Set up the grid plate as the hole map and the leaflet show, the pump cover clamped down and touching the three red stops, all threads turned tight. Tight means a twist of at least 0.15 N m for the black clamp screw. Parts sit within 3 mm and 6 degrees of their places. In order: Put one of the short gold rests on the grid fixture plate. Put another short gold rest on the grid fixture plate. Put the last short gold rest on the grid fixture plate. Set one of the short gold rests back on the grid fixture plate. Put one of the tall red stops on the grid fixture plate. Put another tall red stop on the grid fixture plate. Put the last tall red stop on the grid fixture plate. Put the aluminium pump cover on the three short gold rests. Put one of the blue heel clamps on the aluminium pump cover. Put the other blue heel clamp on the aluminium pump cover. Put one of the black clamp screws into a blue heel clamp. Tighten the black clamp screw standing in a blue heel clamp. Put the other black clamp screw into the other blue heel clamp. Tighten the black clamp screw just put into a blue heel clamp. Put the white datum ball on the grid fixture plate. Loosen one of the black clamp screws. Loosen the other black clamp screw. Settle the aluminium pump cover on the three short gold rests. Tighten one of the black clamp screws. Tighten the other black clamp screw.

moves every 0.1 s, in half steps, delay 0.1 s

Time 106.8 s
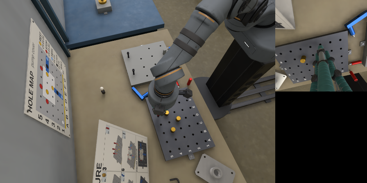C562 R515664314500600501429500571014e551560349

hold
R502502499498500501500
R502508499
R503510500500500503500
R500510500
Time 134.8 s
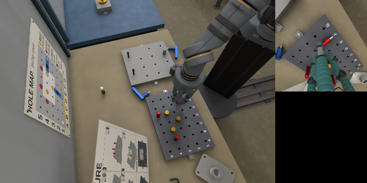C562 R539666331500600501596499526036e575551351

hold
hold
R499516498
R499532498499500498500
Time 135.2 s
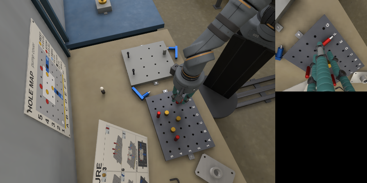C562 R539667331500600501597500526036e575551351

R498538501
R498536501
R500528500
R502518499
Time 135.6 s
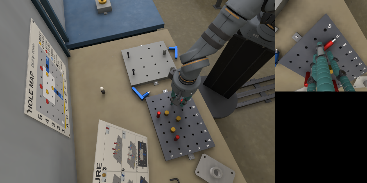C562 R539674331501600500597499526036e572555349

R500508500
hold
hold
hold
R500500500500500500480
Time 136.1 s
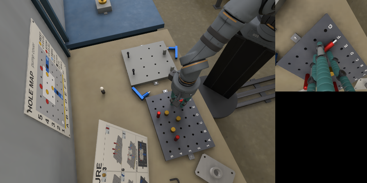C562 R539676331501600500597499526036e571557349

hold
hold
hold
hold
